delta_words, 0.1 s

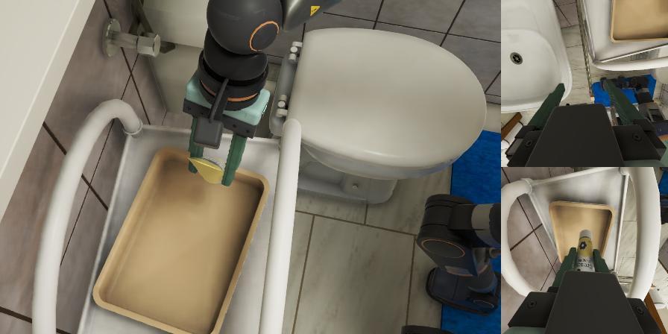R -49 599 264, -19 95 -24, 93 9 -36, 33. L -11 496 -58, 0 100 0, 28 0 96, 80. Camera 1511, 0 91 41, 100 0 0

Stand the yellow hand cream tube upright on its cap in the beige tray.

R left 15 down 32 near 22 tipnear 7 cw 6 tipleft 1 close 4 L right 0
